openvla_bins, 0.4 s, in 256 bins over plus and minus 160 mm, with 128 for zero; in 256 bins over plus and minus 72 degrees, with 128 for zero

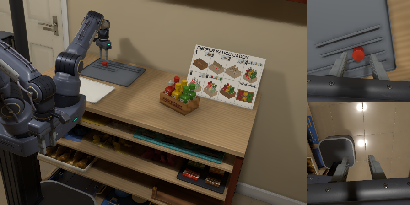R -360 149 1123, -7 86 50, -39 44 -81, 40. L -340 -308 2238, -8 86 50, -71 -40 58, 46. Base. Camera 962, 7 -86 -50

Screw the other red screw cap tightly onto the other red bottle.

128 128 128 128 128 128 93 131 134 135 128 128 128 107 128 128 128
